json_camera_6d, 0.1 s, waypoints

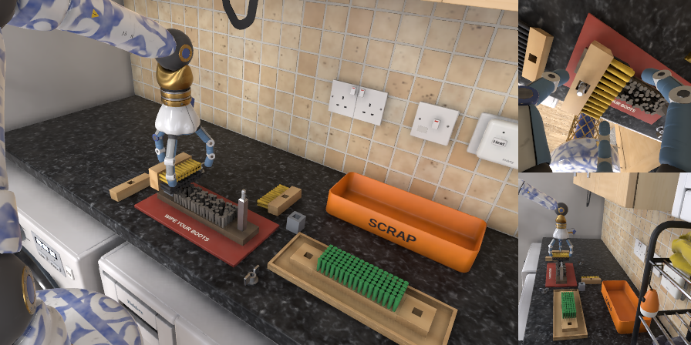R -174 -15 816, -5 85 52, 81 34 -48, 106, tips 0 -60 147, 54 31 147, -53 31 147. Base. Camera 526, 6 -86 -51
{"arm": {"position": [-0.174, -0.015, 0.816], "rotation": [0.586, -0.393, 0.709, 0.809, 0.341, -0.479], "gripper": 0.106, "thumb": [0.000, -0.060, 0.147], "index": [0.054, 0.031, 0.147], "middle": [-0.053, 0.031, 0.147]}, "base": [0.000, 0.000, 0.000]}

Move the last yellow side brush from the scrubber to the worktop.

{"arm": {"position": [-0.174, -0.012, 0.818], "rotation": [0.593, -0.391, 0.704, 0.803, 0.351, -0.481], "gripper": 0.086, "thumb": [0.000, -0.054, 0.147], "index": [0.042, 0.024, 0.147], "middle": [-0.041, 0.024, 0.147]}, "base": [0.000, 0.000, 0.000]}
